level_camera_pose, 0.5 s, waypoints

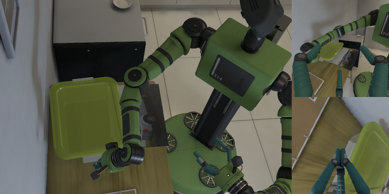R -56 1236 478, -53 84 13, -81 -55 19, 2. L 291 998 454, -60 7 79, 73 -36 59, 102. Camera 1341, 9 84 54, 99 -10 0
R486809370447584513419445519002 L573749363440507579573464559102

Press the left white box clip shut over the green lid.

R484819375447584512418445519000
